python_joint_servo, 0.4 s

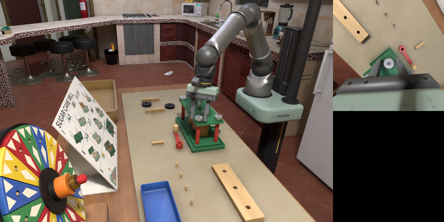R joints -35 38 4 77 1 55 -18, 548 400 159, 12 15 -98, 82 -58 1, 40. Torso joints 506. Base. Camera 854 1173 592, -20 -87 -45, -98 22 1
arm.servo_j([-0.605, 0.660, 0.069, 1.342, 0.011, 0.954, -0.306])
arm.gripper.move(0.040)
torso.move(0.506)
base.move(0.000, 0.000, 0.000)

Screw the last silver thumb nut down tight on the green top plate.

arm.servo_j([-0.482, 0.750, 0.260, 1.199, -0.072, 1.156, -1.112])
